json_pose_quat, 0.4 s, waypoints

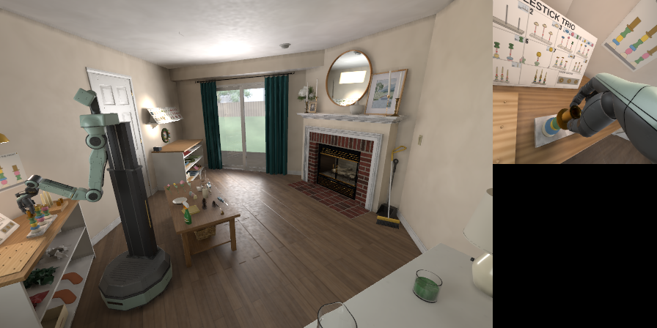R 319 -449 182, -1 -1 -100, -9 -100 1, 12, tips 14 34 149, 26 76 150, 8 53 84, -14 51 75. Base. Camera 1353 1292 853, -94 -16 -29, -15 99 -4
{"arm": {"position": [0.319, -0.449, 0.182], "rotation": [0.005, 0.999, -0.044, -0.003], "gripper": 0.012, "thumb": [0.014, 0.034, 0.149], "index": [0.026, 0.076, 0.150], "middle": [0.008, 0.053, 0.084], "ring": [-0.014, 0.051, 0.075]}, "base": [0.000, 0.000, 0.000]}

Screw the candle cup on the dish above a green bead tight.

{"arm": {"rotation": [0.005, 0.999, -0.045, -0.003], "gripper": 0.016, "thumb": [0.020, 0.030, 0.148], "index": [0.020, 0.082, 0.149], "ring": [-0.014, 0.051, 0.074]}}
